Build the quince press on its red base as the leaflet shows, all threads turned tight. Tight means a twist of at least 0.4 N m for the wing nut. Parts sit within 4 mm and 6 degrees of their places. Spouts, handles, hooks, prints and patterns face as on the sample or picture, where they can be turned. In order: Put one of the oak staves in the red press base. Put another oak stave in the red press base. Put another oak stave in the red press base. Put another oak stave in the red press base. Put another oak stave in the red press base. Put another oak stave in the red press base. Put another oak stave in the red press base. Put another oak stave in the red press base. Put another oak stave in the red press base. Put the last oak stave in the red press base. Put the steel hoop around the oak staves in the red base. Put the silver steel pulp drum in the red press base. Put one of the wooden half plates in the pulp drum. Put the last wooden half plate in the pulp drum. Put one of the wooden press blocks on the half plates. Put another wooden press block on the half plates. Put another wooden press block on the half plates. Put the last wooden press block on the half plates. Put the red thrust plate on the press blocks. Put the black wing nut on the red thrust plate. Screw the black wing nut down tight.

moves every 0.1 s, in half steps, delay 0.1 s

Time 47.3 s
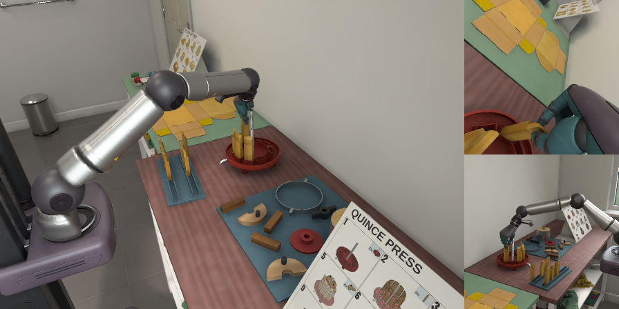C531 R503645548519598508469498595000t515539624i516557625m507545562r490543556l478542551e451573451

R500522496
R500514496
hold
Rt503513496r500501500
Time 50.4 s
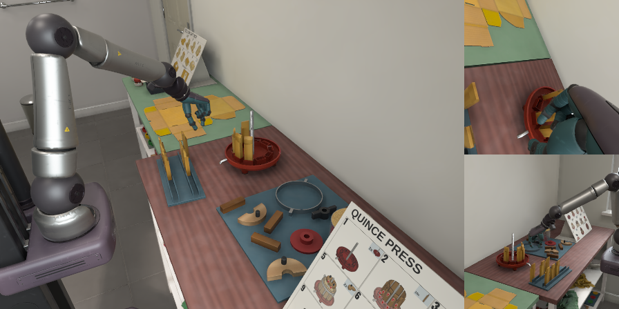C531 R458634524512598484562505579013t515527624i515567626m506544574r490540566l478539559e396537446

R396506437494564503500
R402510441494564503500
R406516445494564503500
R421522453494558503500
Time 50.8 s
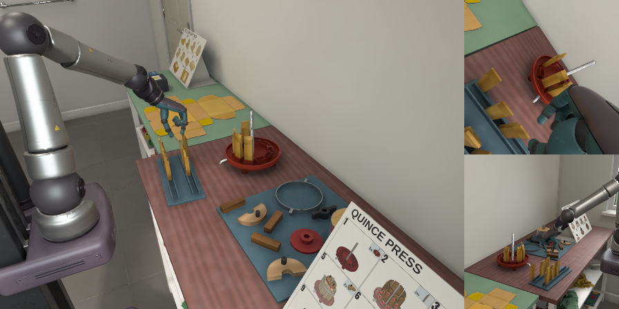C531 R440636513503598479586508550013t515527624i515567626m506544574r490540566l478539559e383535441

R442528465496546502500
R466528479496532502500
R483520488498518500500
hold
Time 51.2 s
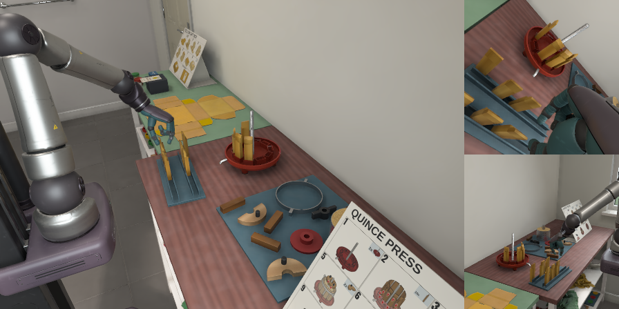C531 R430640508496597478596510526013t515527624i515567626m506544574r490540566l478539559e378535441

hold
hold
hold
R500516500t500503500i500496500
R500534500i500496499
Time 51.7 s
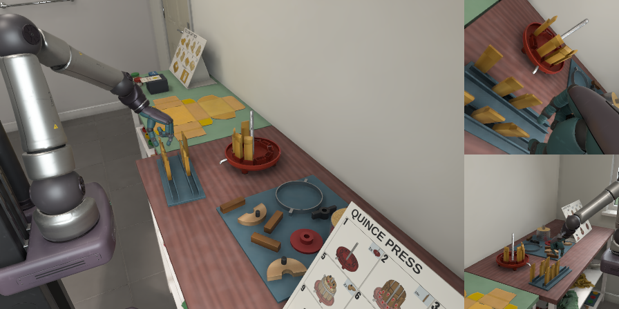C531 R430641507496597478597510524013t515527624i515567626m506544574r490540566l478539559e378536443

R500550500t501508499i501491498m500499498r500500498l501500499
R500554500500498502500t500501500i500497500m500499500r500500501l501500500
R500550498t501504499i501494499m500500499r500500499l500500499
R500542496t499500500i500501500m500500501r500500501l500500501
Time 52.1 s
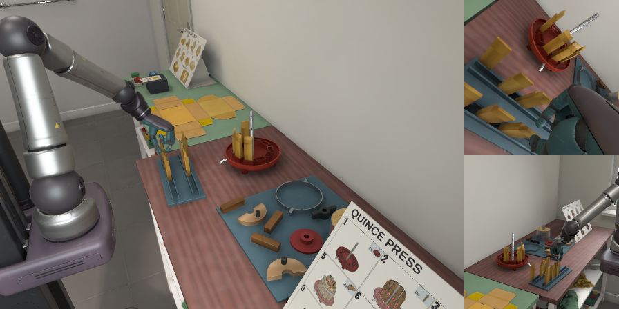C531 R430649508495597477596510525004t515532624i516560625m506543573r490540566l479539559e377538448

R500526496t500506499i500496499m500500499r500500499l500500499
Rt500502501i500499501m500500501r500500501l500500501
R500502498t500502501i500499501
Rt500497501i500502501
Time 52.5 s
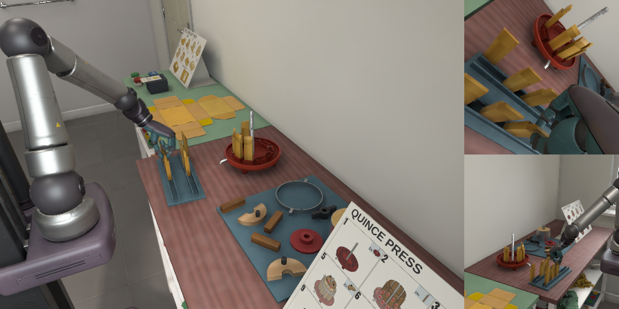C531 R430654508495597477596511525000t515535624i516558625m507543573r490540566l479539559e376540452

Rt500505499i500495499r500500499
Rt501511496i502489496m500500497r500500497l500500497
Rt501515495i502486495l501500497
R498496498m500500497r500500497
R498480498m500500497r500500497l501501498
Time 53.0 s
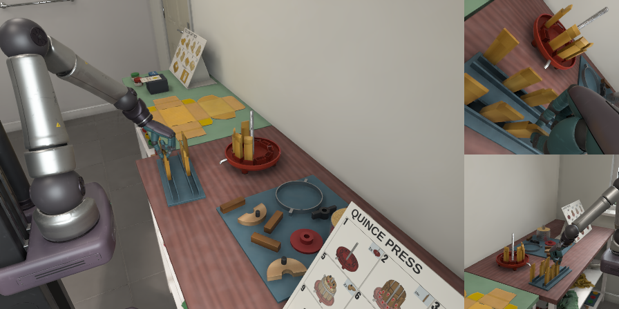C531 R430654508495597477596511525000t515537624i516556625m507544572r490540564l479539557e376540452

R500460498500498500500m500500497l500500498
R500426500500484498500m500500497r500500497l500500498
R502398500500466498500m500500497r500500497l500500498
R504376504502446498500
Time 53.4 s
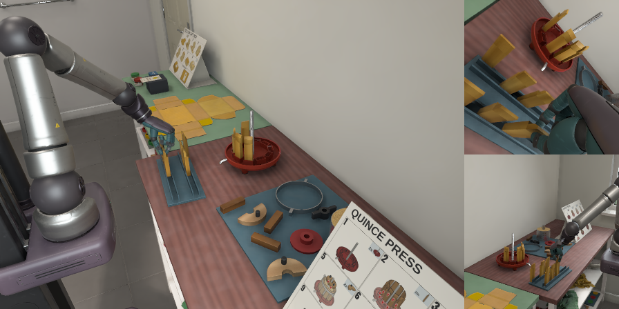C531 R430648508496597477596510527000t515538624i516556625m507544568r490540561l479540555e377538447

R511370509502432498500t502512496m500500497r500501497l500501498
R520376518502422498500
R529388527502418498500m500500497l500501498
R538412537502416498500m500501498r499501499
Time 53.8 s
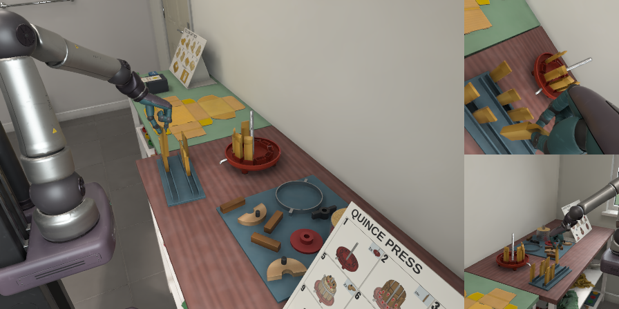C531 R432627510505597478580509560000t515538624i516556625m507544565r490541557l479541552e383532428

R548432544504418498500
R559460553504422498500
R570482560506426497500r500502499e527508556
R579504567506426497500e547514576
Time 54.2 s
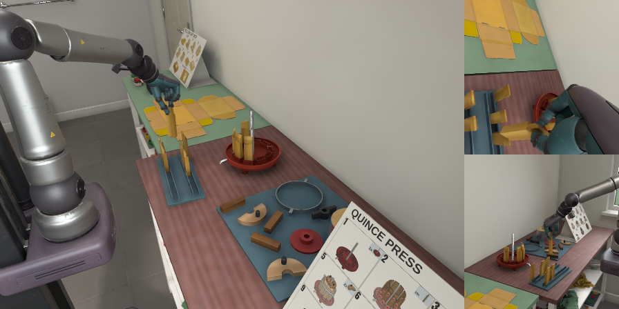C531 R440614517515598484543508590000t515538624i516556625m507545563r490541556l478541551e385532424

R589522572506428497500
R595534575506428499500
R601544575506426499500
R607546568506426501500
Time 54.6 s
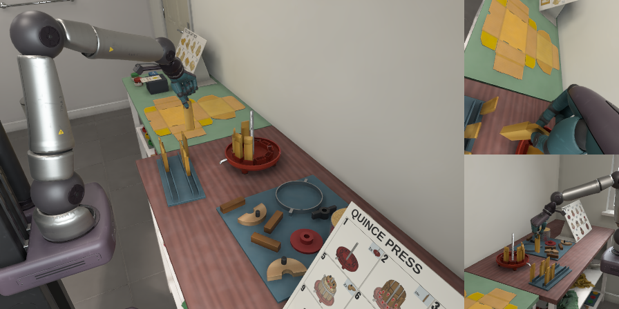C531 R454616530521598494502506600000t515538624i516556625m507545563r490543556l478541551e396535439

R612548560504426502500
R617546543504428502500
R623546523504430502500
R617550505504434504500
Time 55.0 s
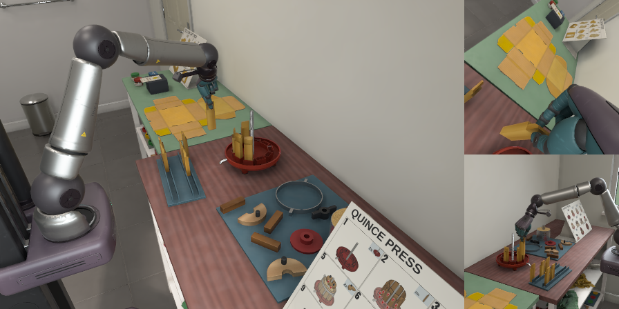C531 R473624542520598505459504591000t515538624i516556625m507545563r490543556l478541551e419547454

R604558492504436504500
R579564489504444502500
R549558489504456502500
R523544492502470500500
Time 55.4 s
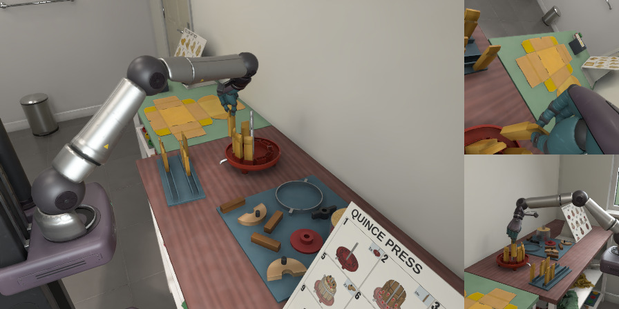C531 R492634543515598514428501570000t515538624i516556625m507545563r490543556l478541551e441569461

R508524495
hold
hold
R498498498500500500500
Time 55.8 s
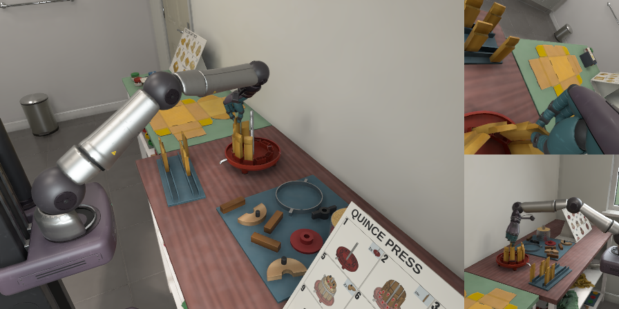C531 R495640542513598517420500559000t515538624i516556625m507545563r490543556l478541551e447578463

hold
hold
R498506496
R497514494498500498500
R497520494
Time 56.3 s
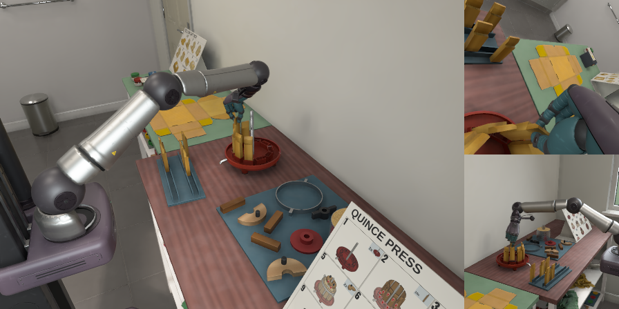C531 R495640543513598516420500559000t515538624i516556625m507545563r490543556l478541551e447578463

R498520496
R498522496
R498522496
R498522496
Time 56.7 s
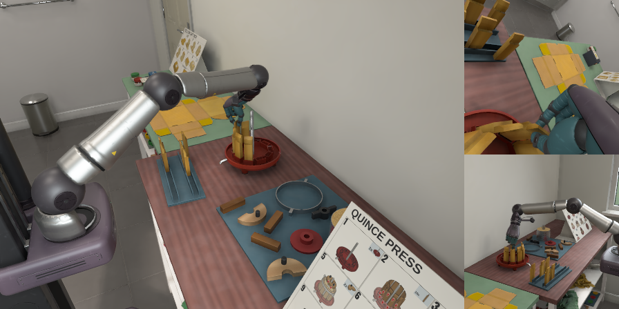C531 R494644542513598515420502559000t515538624i516556625m507545563r490543556l478541551e447578463

R498522498e501512510
Re501510510
R498508498
hold
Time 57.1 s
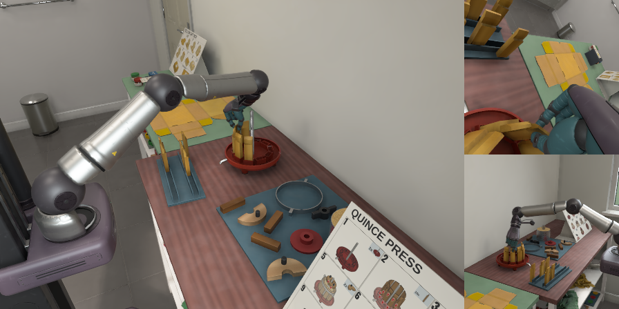C531 R494648542513598515419501559000t515538624i516556625m507545563r490543556l478541551e447579464

hold
Rt502509497i502491497
Rt501504499i501496499
Rt500499500i500501500
Rt500497500i499503500
hold
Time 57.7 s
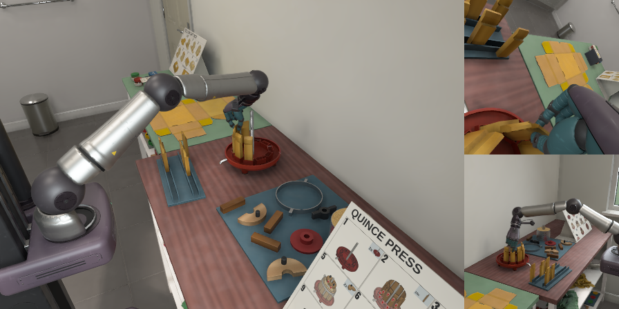C531 R494648542513598515420502559000t515537624i516556625m507545563r490543556l478541551e447579464

hold
Rt500496500i500504500m500500501
R500494496t500494500i499506500m500501504r500499502l501498503
R500492498i499506500m500500505r500498506l500498505
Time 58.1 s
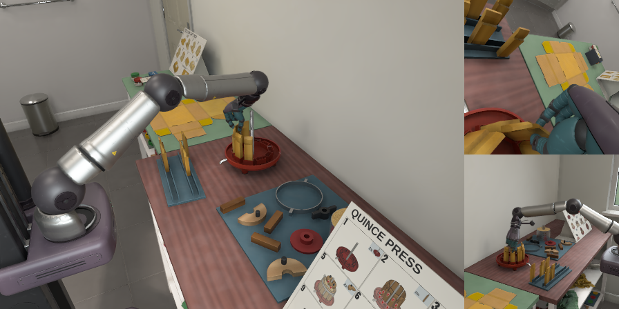C531 R494648542513598515420502559003t515534624i516559625m507545563r490543556l478541551e447579464

R500478498t500496501m500497506r500498504
R498460498t500497501i500503501m499499506r500497504
R493434495500516502500r500499505l501500502
R489414493498534502500i500501500m500500502
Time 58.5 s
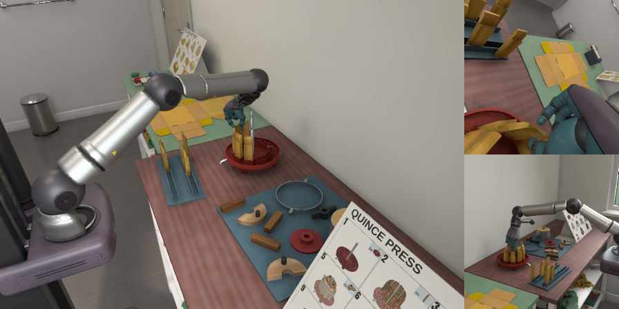C531 R494646542513598515420502559011t515528624i515566625m507543570r490540561l478539556e446579464

R479410486496558504500m500500502l501500502
R466418479496572504500m500500502r500500502l500500502
R451434470497582506500r500500501
R440448463497584506500e388388458
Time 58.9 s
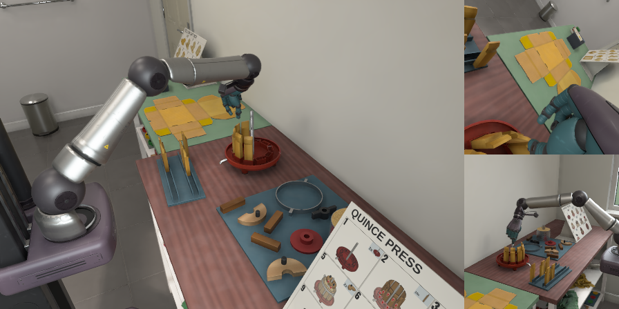C531 R492632541515598510439501579013t515527625i515567625m506543573r490540565l479539558e438564459

R432462456499584508500e379402457
R425472451499584508500
R419484445501586508500
R412490442501586506500
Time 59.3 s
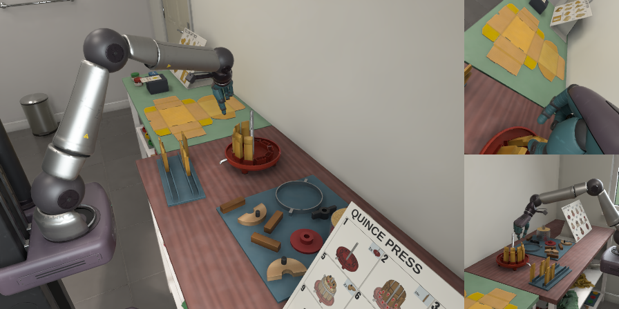C531 R481624534513599501485501599013t515527625i515567625m506544574r490540566l478539559e418546451

R408498440501586506500
R408502440503584506500
R415508446503580506500
R423512451505576506500
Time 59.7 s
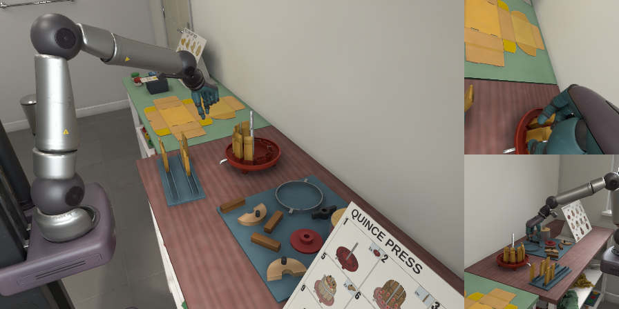C531 R465624524508600496536501593013t515527625i515567625m506544574r490540566l478539559e397536442

R432522456505574506500
R438534460505576506500e420502502
R448546465504578504500
R459560472504580504500
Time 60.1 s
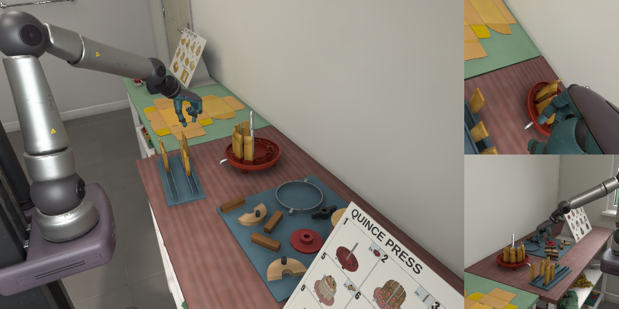C531 R453627516502600497573500569013t515527625i515567625m506544574r490540566l478539559e383534437

R472562479504572502500
R485556485504556500500
R493540491504536500500
R497522494502520500500
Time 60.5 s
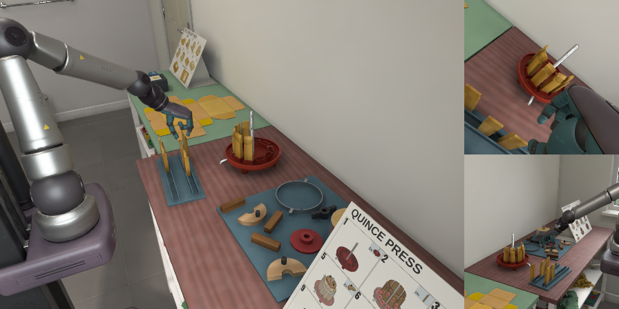C531 R447638513500600499594500533013t515527625i515567625m506544574r490540566l478539559e369539447

R500508496500508500500
R500502498
hold
hold
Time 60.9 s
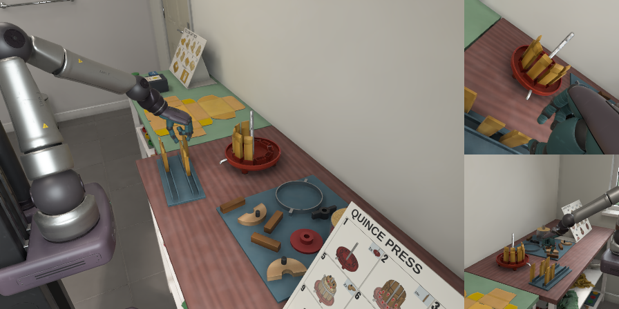C531 R446641512500600500597500524013t515527625i515567625m506544574r490540566l478539559e366541451

R500516498t500502500
R500534498t501507499i501495499m500500499r500500499
R500550498t500504500i500496500m500500501r500501500
R500556500t500504499i500497500m500500501
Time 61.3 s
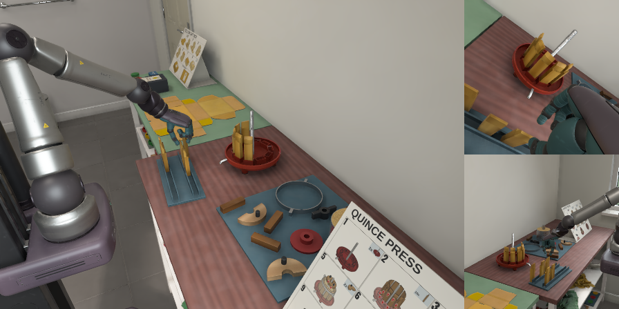C531 R446644512500600500597500525008t515531624i516565625m506544573r490540566l478539559e366542453

R500552498t500508498i500493498m500500498r500500498l501500498
R500544498t500502500i500499500m500500499r500499500l500500501
R500526498t500505499i500495499m500500499r500500499l500500499
R500512498t500498501i500502501m500500501r500500501l500500501
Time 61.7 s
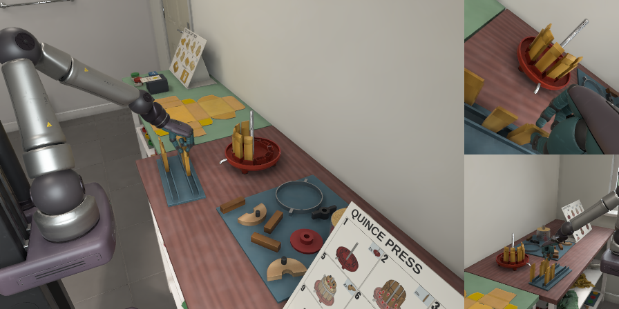C531 R446653513500600500597500525001t515536623i516560624m506543573r490540565l479539559e366546459

Rt500495501i500502501m500500502
Rt500501501i500499501
Rm500500501
Rt500505500i500495500
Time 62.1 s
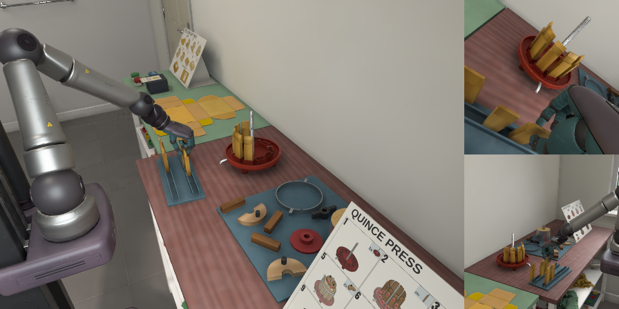C531 R447654513500600500597500525002t515535624i516560625m506543575r490540566l479539559e366546461

Rt500505500i501495500
Rt500503500i501495500
Rt500505498i501496498m500500499
Rt501510496i501491496m500500497r500500498l500500498
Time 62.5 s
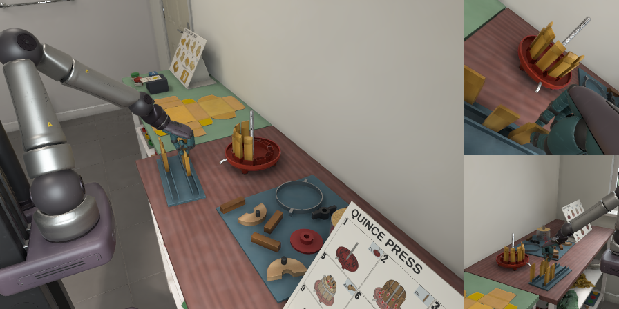C531 R446654513500600500597500525000t515537625i516557626m506543575r490540566l479539559e366546460

Rt501515494i502487494r500500497l501500497
R500496498t501513495m500500497
R500480498i502487495m500500497r500500497l501501497
R500458498m500500497r500500497
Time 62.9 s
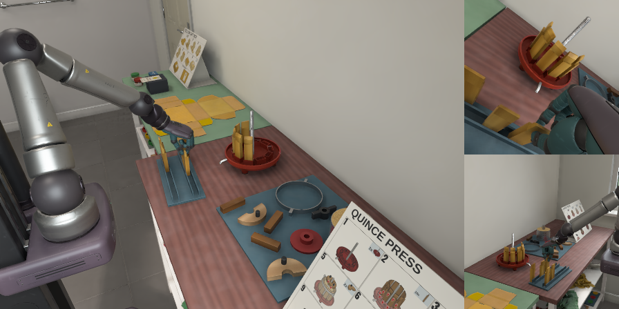C531 R446654513500600500597500525000t515539624i516557625m506544571r490540563l479539556e366546460

R502426498500506500500m500500497l500500498
R508398499500514500500m500500497r500500497l500500498
R522380502500522500500
R541376504500528500500m500500497r500501497l500501498
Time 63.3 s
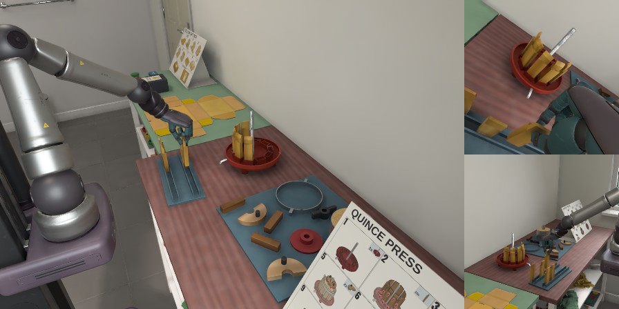C531 R447641513500600500598500520000t515539624i516557625m507544567r491540559l479540553e366543454

R567386508500532498500
R589402510500534498500t502513495m500500497
R608424514500534498500r499501499l500501499
R620444517500532500500
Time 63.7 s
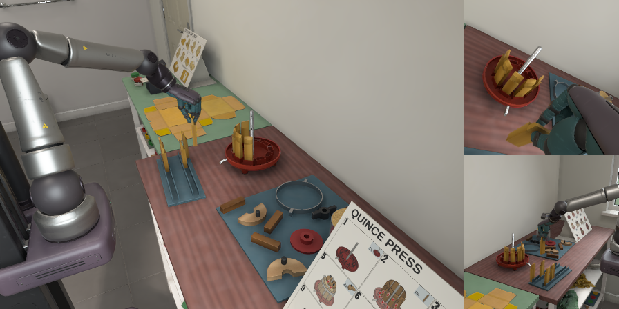C531 R459622514501600500600499501000t515539624i516557625m507544564r491541557l479541552e368542453

R630464518500530500500m500501499r499501499
R634478518500530500500
R636488517500530498500
R634492518502530498500t502513496r500502499
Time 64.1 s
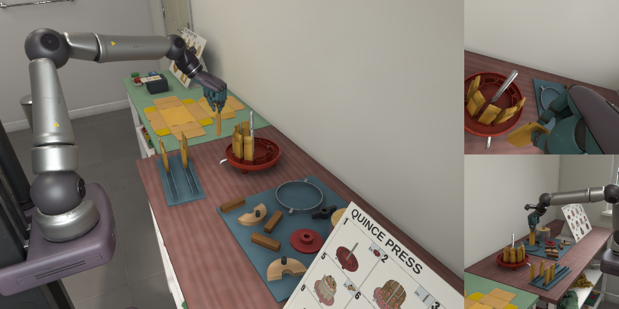C531 R481616518500600499598499483000t515539624i516557625m507545563r490542556l478542551e380548467

R630500516502528498500
R626508514502528498500
R616526513500528498500
R606540514500530498500
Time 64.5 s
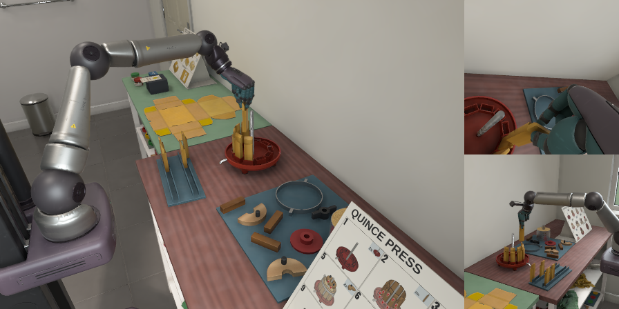C531 R504616521501600499594499466000t515539624i516557625m507545563r490543556l478542551e399560479

R587558512502530498500
R571570509502528498500
R549580505502524500500
R532582503500522500500
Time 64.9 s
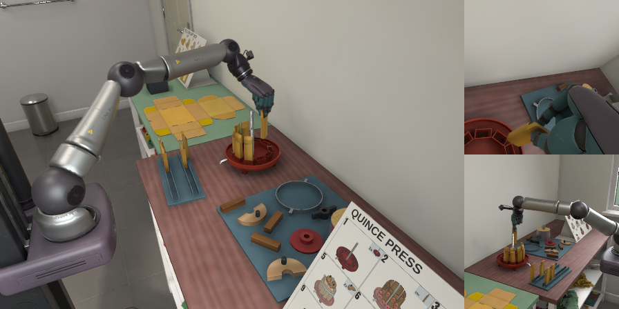C531 R519626524502600499586498450000t515539624i516557625m507545563r490543556l478542551e417576485

R518572500500518500500
R508558499502512498500
R502534498502506498500
hold
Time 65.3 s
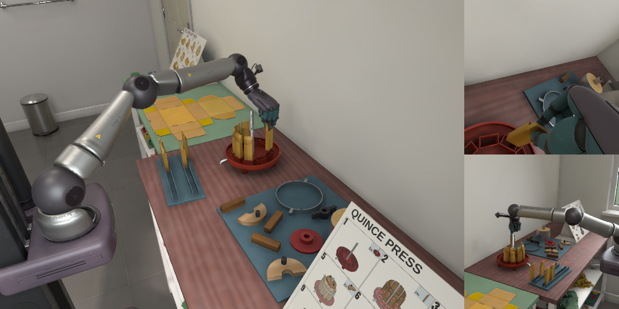C531 R523639524502600499581498441000t515539624i516557625m507545563r490543556l478542551e425587487

hold
R500498496
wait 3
R496506498498500500500
R494514499496498500500
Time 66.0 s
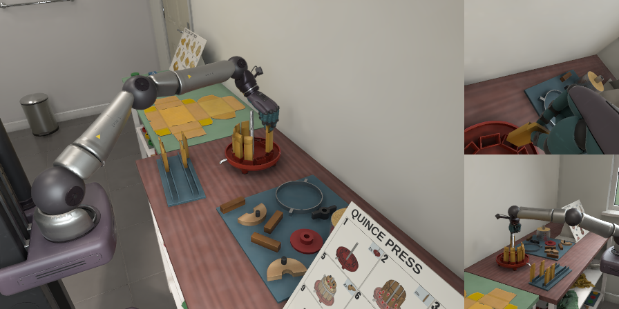C531 R523640524502600499581498441000t515539624i516557625m507545563r490543556l478542551e425587487

R492520499
R494522497
R498522496
R500524496
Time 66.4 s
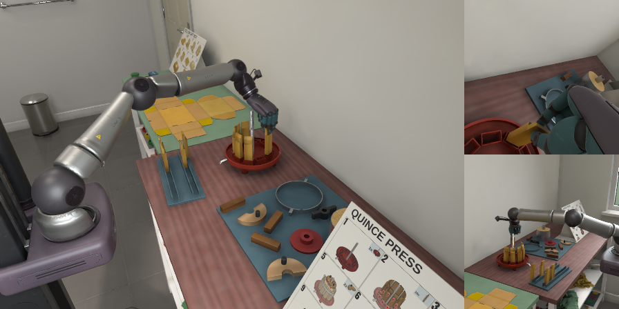C531 R522643524502600497581497442000t515539624i516557625m507545563r490543556l478542551e424588488

R500524498
R498522498
R498514498
hold
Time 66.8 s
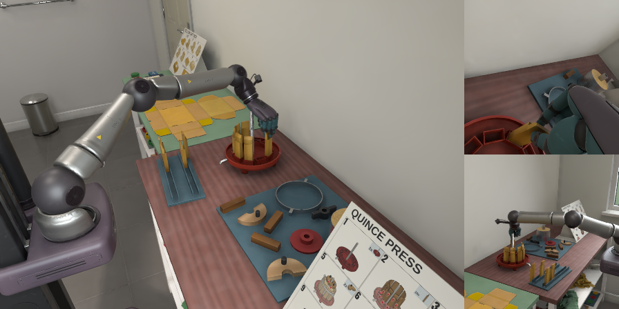C531 R522648524502600497581497442000t515539624i516557625m507545563r490543556l478542551e424590489

hold
Rt502510497i502490497
Rt501503499i501497499
Rt500499500i500501500
Rt500497500i499503500
